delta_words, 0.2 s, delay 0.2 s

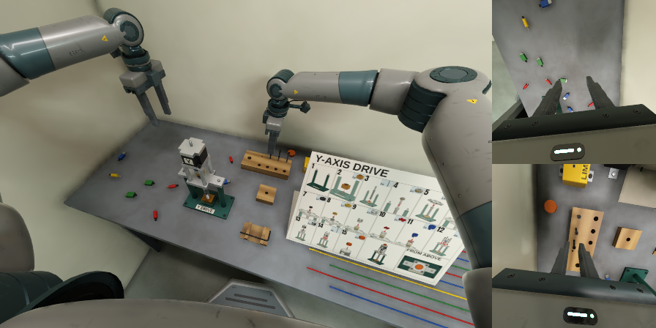R 104 522 519, 0 100 0, -30 0 -95, 22. L -300 391 543, 0 100 -1, 31 1 95, 60. Base. Head 9 50. Camera 1397, 0 77 64, 100 0 0

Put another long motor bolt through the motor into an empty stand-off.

R right 0 close 15 L right 0 B500500500 E500499
